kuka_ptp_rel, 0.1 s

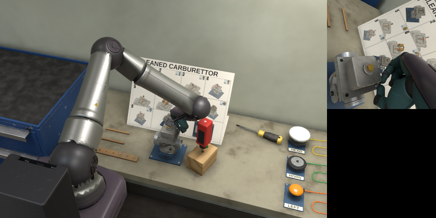R joints -7 71 -54 95 -73 -78 40, 554 -144 113, 12 -2 -99, 67 74 6, 0, tips 18 35 106, 19 54 108, 7 44 68, -10 41 61, -22 40 54. Torso joints 807. Base. Camera -445 -399 1097, 72 23 -65, 30 -95 0

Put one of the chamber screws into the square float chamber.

PTP_REL {A1 0.06, A2 0.08, A3 0.05, A4 -0.11, A5 0.04, A6 0.03, A7 0.01}
